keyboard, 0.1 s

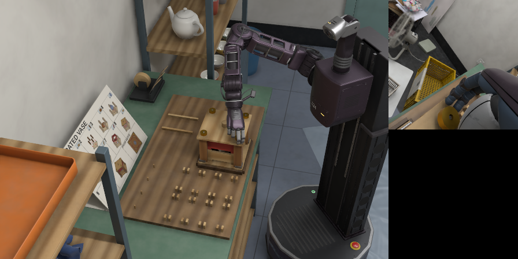R 117 1278 1373, -1 100 1, 8 1 -100, 33, tips 12 16 104, 20 62 105, 5 62 105, -8 34 56, -18 33 50. Base. Camera 1468, -3 67 74, 100 4 0

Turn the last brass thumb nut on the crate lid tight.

> q11
